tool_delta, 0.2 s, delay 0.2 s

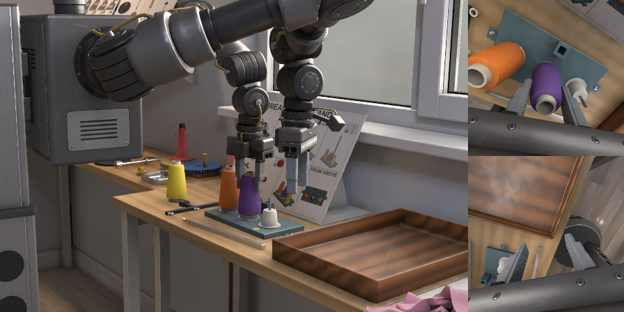R 131 315 1316, 0 100 0, -39 0 -92, 60. L 40 384 1586, 0 100 0, 79 0 -62, 45. Base. Camera 482, 0 19 98, 100 -1 0

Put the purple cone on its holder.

R500500500 L500500500500500500517 B500500500
